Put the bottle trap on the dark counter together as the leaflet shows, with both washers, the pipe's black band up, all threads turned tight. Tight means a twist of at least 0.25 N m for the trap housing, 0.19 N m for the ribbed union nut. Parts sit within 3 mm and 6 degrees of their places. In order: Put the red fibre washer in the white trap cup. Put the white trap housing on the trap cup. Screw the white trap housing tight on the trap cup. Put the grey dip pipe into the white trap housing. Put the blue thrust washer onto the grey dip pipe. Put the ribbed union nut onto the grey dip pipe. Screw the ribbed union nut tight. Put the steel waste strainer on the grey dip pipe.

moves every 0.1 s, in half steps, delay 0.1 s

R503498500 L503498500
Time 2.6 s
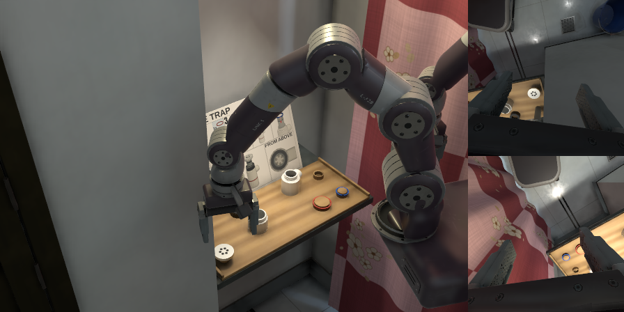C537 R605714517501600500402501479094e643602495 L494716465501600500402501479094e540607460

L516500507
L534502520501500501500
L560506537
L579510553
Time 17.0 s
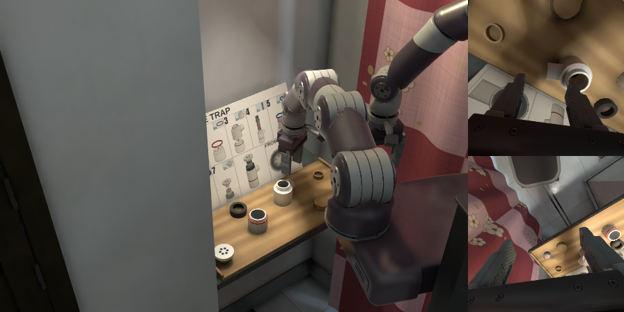C537 R582714518501600500402501479094e619602496 L538769588500600500445500416060e547667534

hold
L497498492500496500500
L489494477500488500500
L481492462500480500500
L476492451500472500500
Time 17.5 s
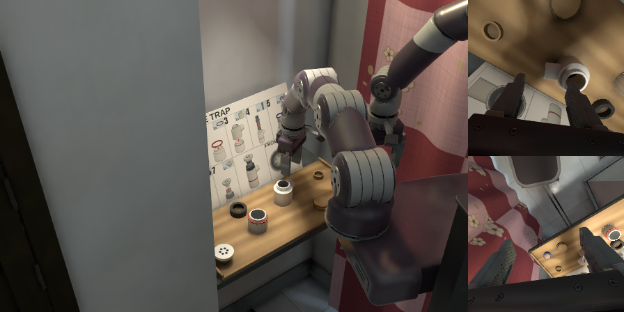C537 R582714519501600499402501479094e619602496 L537768586500600500449500414060e546665534

L474496452500472500500
L483502463500476500500
L490506479499484499500
hold
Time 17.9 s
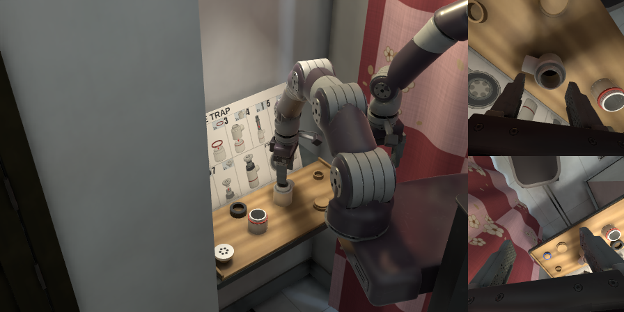C537 R582714518501600500402501479094e619602496 L532768577500600501466501406060e543659531

hold
L503498497
L503498497
L503510497
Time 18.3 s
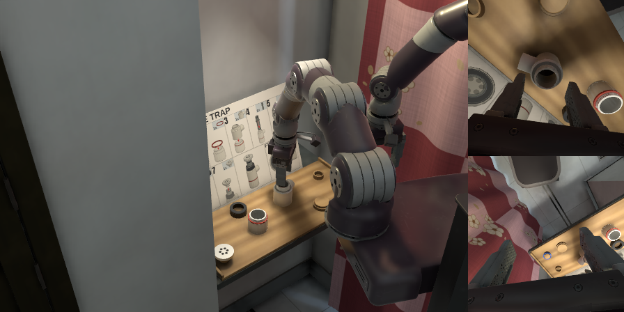C537 R582714519501600500402501479094e619602496 L532769576500600500469500405060e542659531

L501530499
L501540499
L500536500501500501500
L501522499
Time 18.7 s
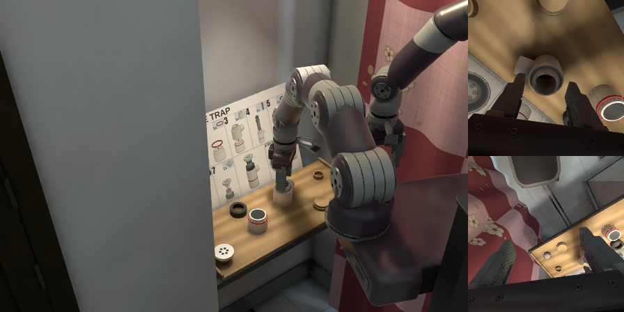C537 R582714518501600500402501479094e619602496 L532774576500600500469500405060e542664532

hold
L503498497500500500468
L501498499
hold
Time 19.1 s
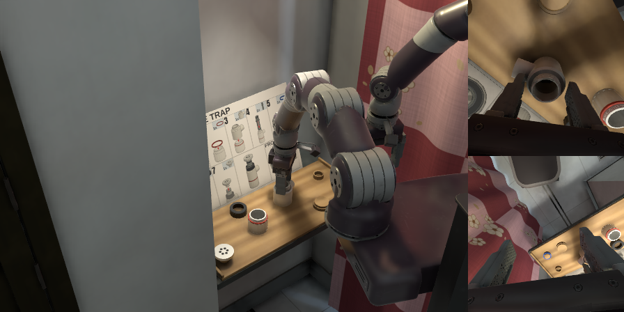C537 R582714518501600500402501479094e619602496 L532777576500600500469500405060e542667532

hold
L501488499501496501500
L500470497501488501500
L494452489500466500500
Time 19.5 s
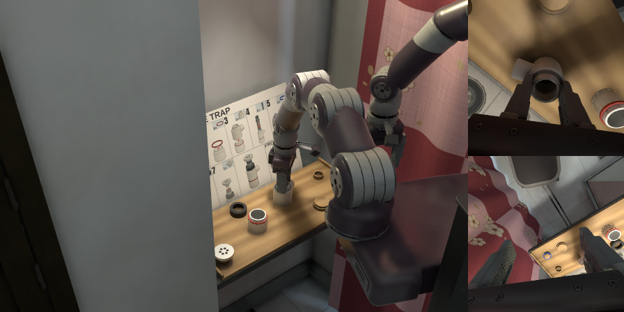C537 R582714519501600500402501479094e619602496 L532777576500600500470500405040e542666532

L483440472499438499500
L473438453499418499500
L463442441499408499500
L457448432500406500500
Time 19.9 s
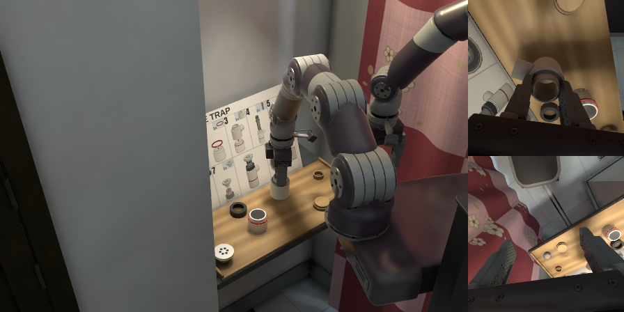C537 R582714519501600499402501479094e619602496 L528765571500600500510500401040e540653528

L454452429500406500500
L454458429499406499500
L459466434499406499500
L464484442497406500500
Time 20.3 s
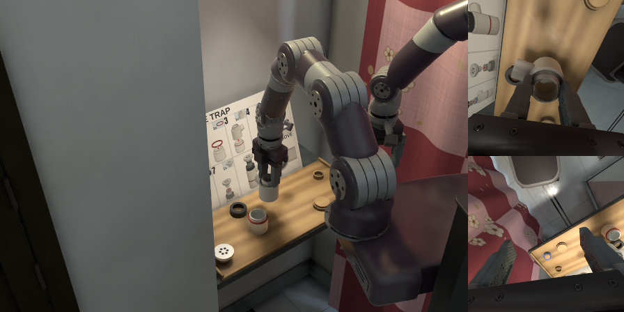C537 R582714518501600499402501479094e619602496 L519755556500600501572501431040e533640520

L472504452497406500500
L481522468499418499500
L491530483500438500500
L499526493499460501500
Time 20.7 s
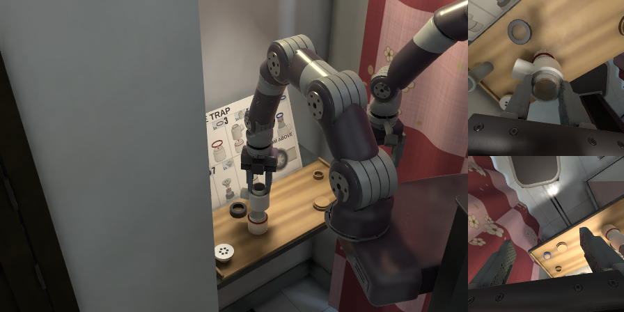C537 R582714518501600500402501479094e619602496 L512756547501600500600499490040e528638516

hold
L503500497501496501500
hold
hold
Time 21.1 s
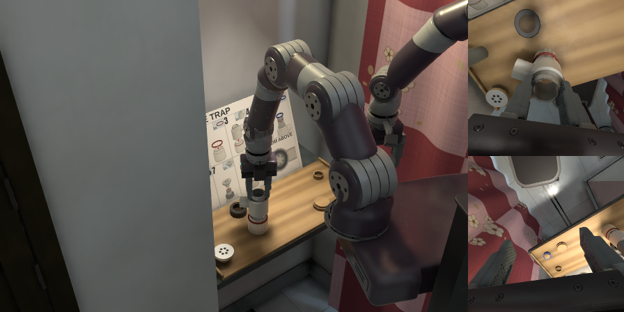C537 R582714519501600500402501479094e619602496 L512760546500600500600500509040e528640517

L501508501
L501518501
L501518501
L501514501500508500500
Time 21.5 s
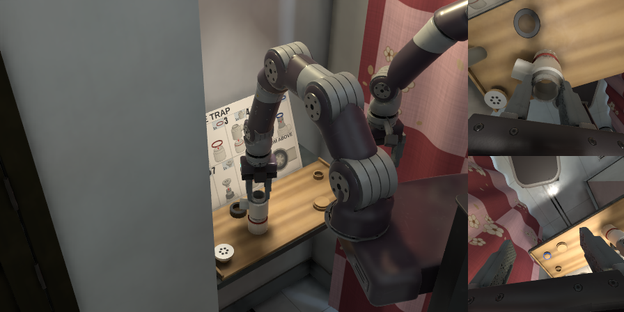C537 R582714518501600500402501479094e619602496 L512762546500600500600500509040e527642517

L503508497500550500500
L503504497500594500500
L501504499501616501500
L501506499501620501500
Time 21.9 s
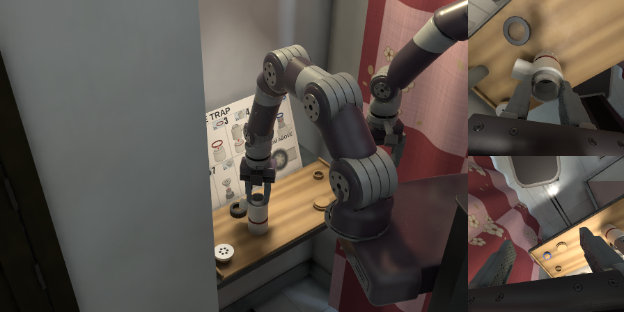C537 R582714518501600500402501479094e619602496 L512764546500600500596500473040e527644518

L501506499499620501500
L499506499500620503500
L499506499501620501500
L499506499501620501500
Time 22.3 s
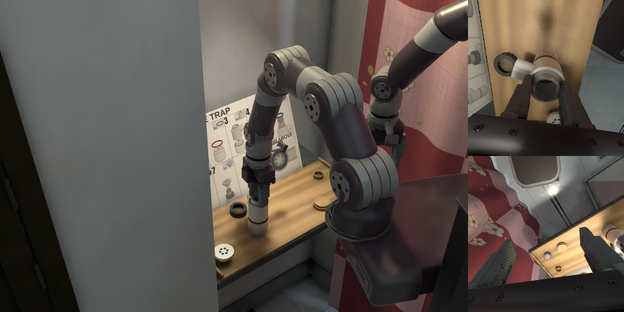C537 R582714518501600500402501479094e619602496 L512764546500600500539500408040e527645518

L500506500500620503500
L500506500500620503500
L500506500501620501500
L499506501501622501500
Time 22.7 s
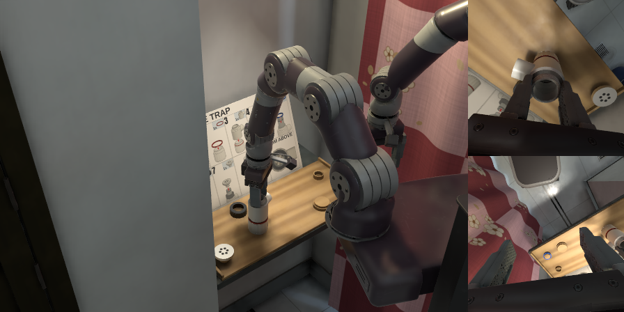C537 R582714518501600500402501479094e619602496 L512764546500600500454500411040e527645518

L499506501501622501500
L500506500500620500500
L500506500500620503500
L503506500500620503500
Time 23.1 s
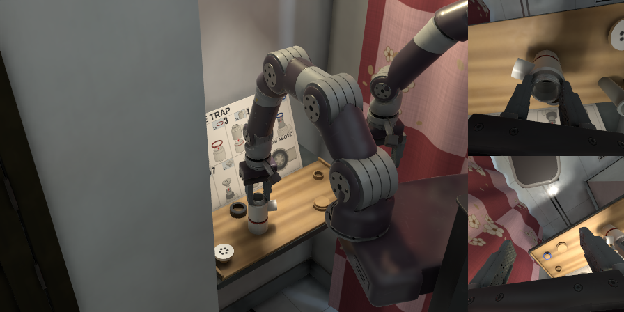C537 R582714518501600500402501479094e619602496 L512764546501600500402501481040e526645518

L503506500500620503500
L501506499499620501500
L501508499500620500500
L503508497501620501500
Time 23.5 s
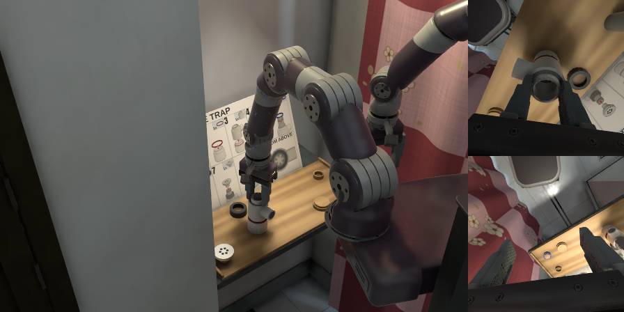C537 R582714518501600500402501479094e619602496 L511764547500600500424500565040e527645518

L504506496501620501500
L503506497500620503500
L503508497500620503500
L503506497501612501500
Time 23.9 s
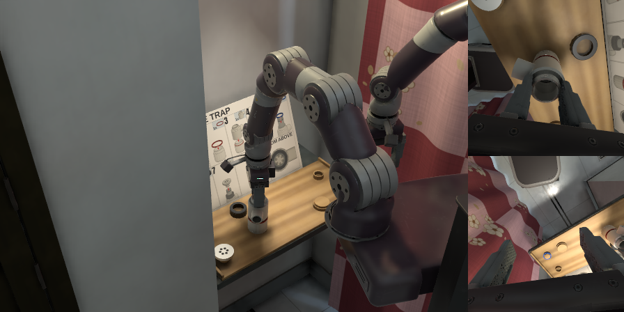C537 R582714518501600500402501479094e619602496 L511764547500600500502500600040e527645518

L504502496500572500500
L504500496500528500514
hold
hold
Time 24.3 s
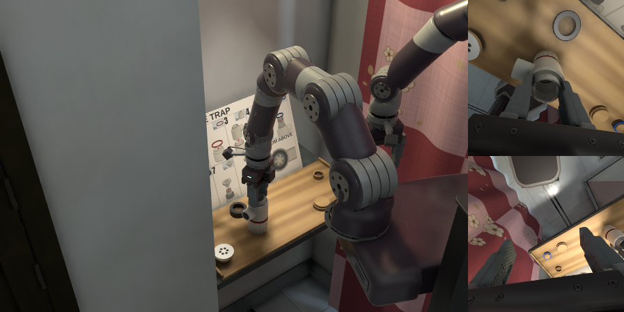C537 R582714519501600500402501479094e619602496 L511764547500600500554500584040e527645518

L503496497
L503496497500490500500
L501496499500450500500
L501494499500406500500
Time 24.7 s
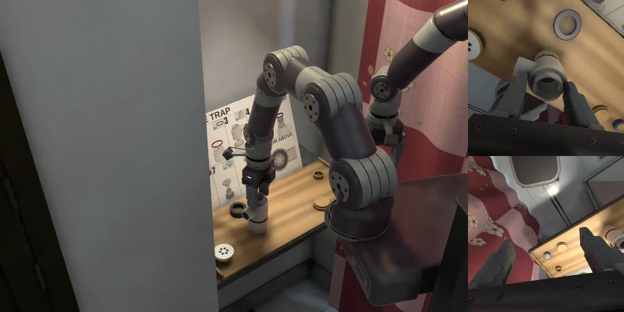C537 R582714518501600500402501479094e619602496 L512764546500600500552500586054e527645518

L501494499500386500500
L504498499500380500500
L503498500501380499500
L501498499501382499500
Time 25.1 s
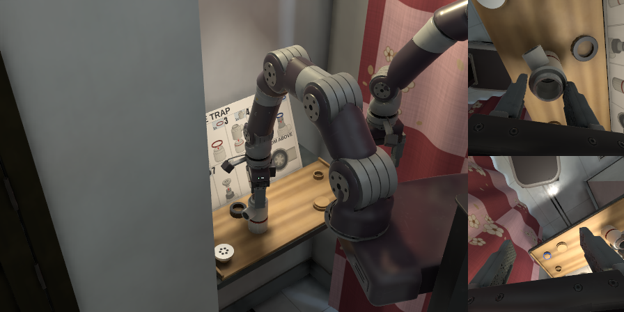C537 R582714518501600500402501479094e619602496 L512764546500600500476500597054e527644518

L501498499500380500500
L501498499500380500500
L501498499500380500500
L503498497501380499500
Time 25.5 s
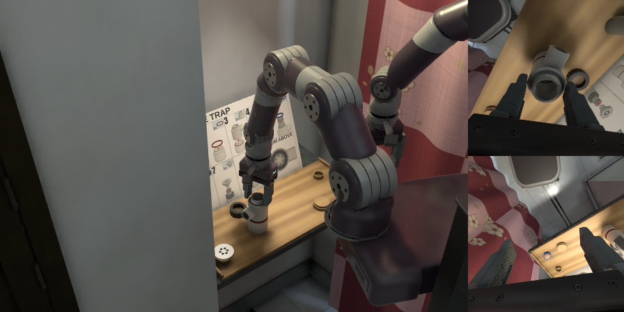C537 R582714518501600500402501479094e619602496 L511764546500600500409500542054e527644518

L504498499501382499500
L501498499500382500500
L501498499499382499500
L503498500501380499500
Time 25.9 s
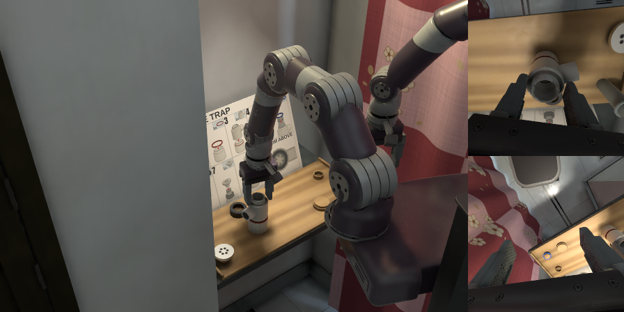C537 R582714518501600500402501479094e619602496 L512764546500600500410500456054e527644518

L503498500501380499500
L503498497501380499500
L503496497500380500500
L501496499500380500500
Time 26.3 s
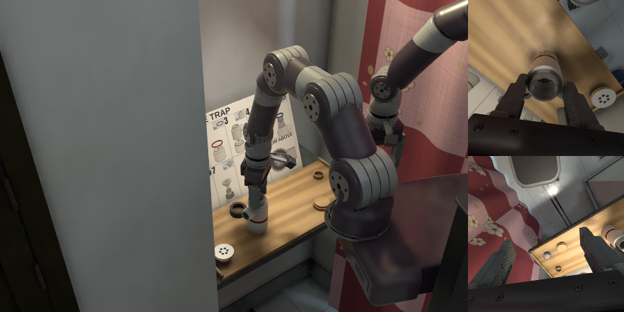C537 R582714518501600500402501479094e619602496 L512764546500600500478500402054e527644518

L503498500500382500500
L501498499501382499500
L501498499501380499500
L501498499500380500500
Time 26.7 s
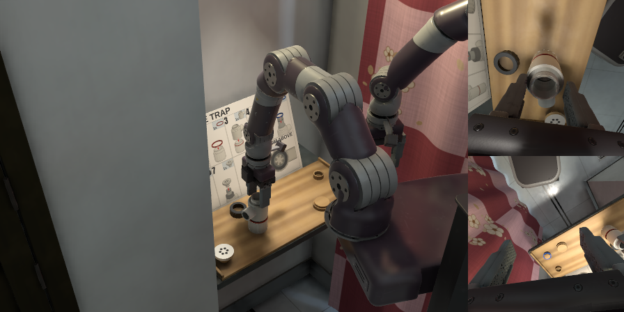C537 R582714519501600500402501479094e619602496 L512764546500600500562500422054e527644518

L503500497500380500500
L504502499500390500500
L503500500500432500500
L501498499501474501500
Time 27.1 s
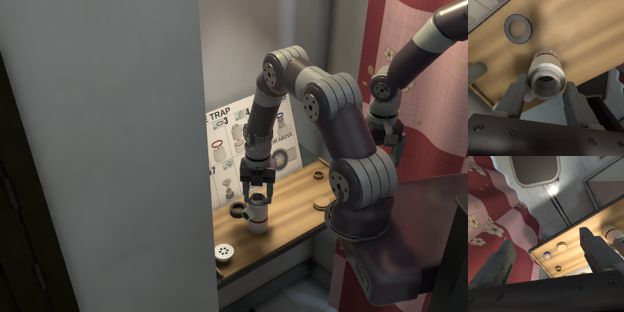C537 R582714518501600500402501479094e619602496 L512764546500600500600500497054e527645518

hold
hold
L503498503
L500500506500502500474
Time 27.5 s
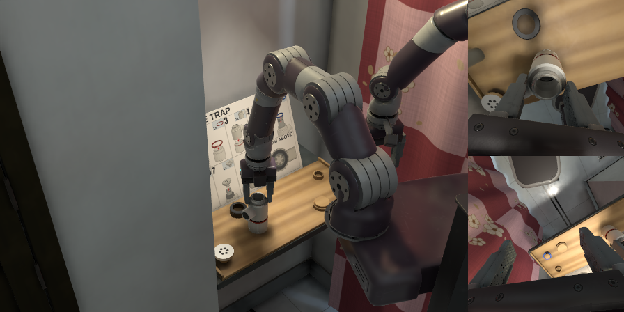C537 R582714518501600500402501479094e619602496 L512764546500600501600500509054e527645518

L501500504
hold
L501498499500500500500
L501498499500508500500
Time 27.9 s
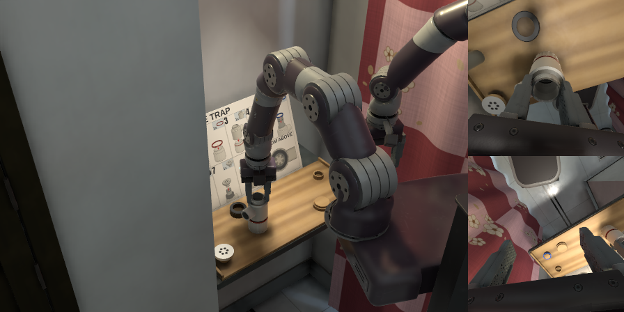C537 R582714518501600500402501479094e619602496 L511765547500600500600500508040e527645518

L501500499500550500500
L503504500500594500500
L503506500500614500500
L503506500500620500500
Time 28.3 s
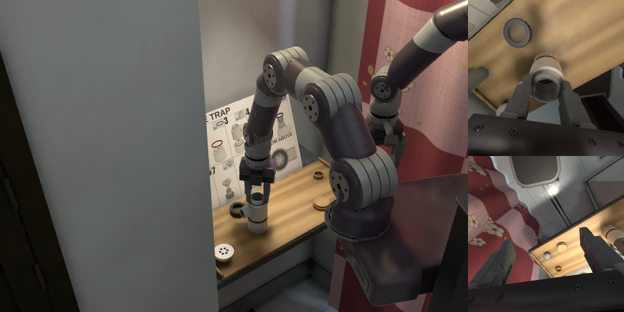C537 R582714518501600500402501479094e619602496 L511765547500600500596500473040e527646519

L501506499500620500500
L501506499500620500500
L501506499500620503500
L501506499500620503500
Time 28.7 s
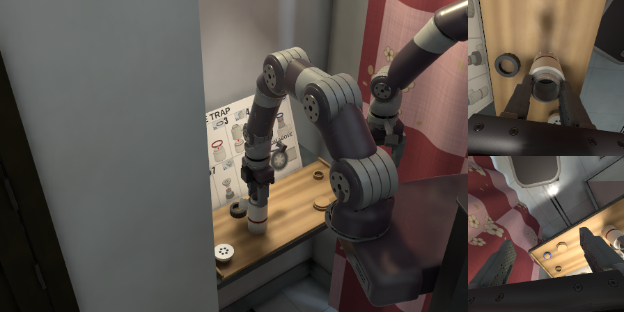C537 R582714518501600500402501479094e619602496 L512765547501600500540500408040e527646519

L501506501500620500500
L500506500500620500500
L500506500501620501500
L501506501501620501500
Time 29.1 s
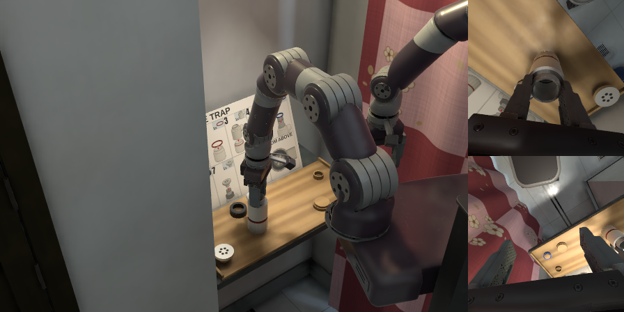C537 R582714518501600500402501479094e619602496 L511765547500600500453500412040e527646519

L501506501499622501500
L503506500500620500500
L501506499501620501500
L501506499501620501500
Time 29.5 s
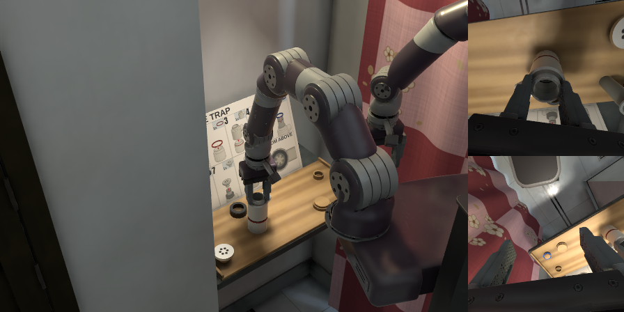C537 R582714518501600500402501479094e619602496 L511765547500600500402500481040e527646519

L503506500499620501500
L503506500500620503500
L501506499501620501500
L501506499501622501500
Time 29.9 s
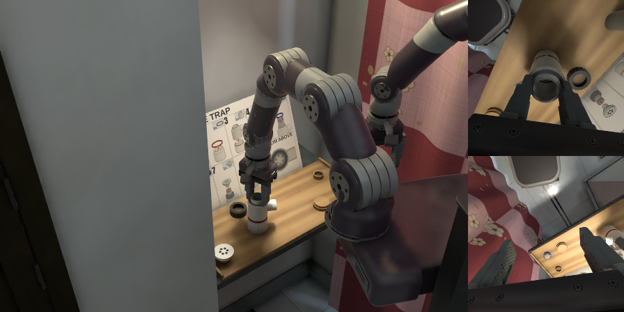C537 R582714518501600500402501479094e619602496 L511765547500600500423500564040e527646519

L501506499500622503500
L503506497500620503500
L504506499500620500500
L503506497500612500500
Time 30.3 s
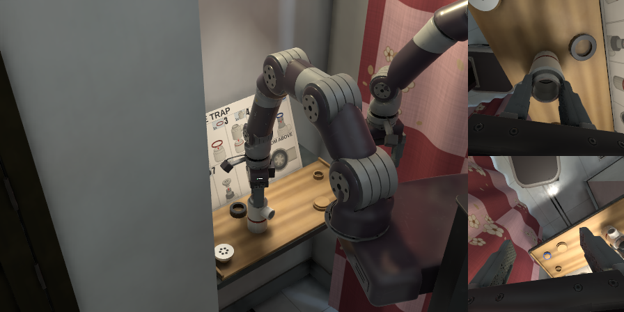C537 R582714518501600500402501479094e619602496 L511765547500600500502500600040e527646519

L503502497500572500500
L504498496500526500514
hold
hold
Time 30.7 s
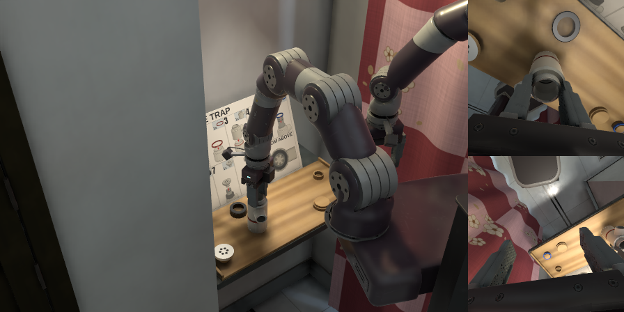C537 R582714519501600500402501479094e619602496 L511765547500600500554500584040e527646519

hold
L501496499501492501500
L503496500501450501500
L503494500500406500500
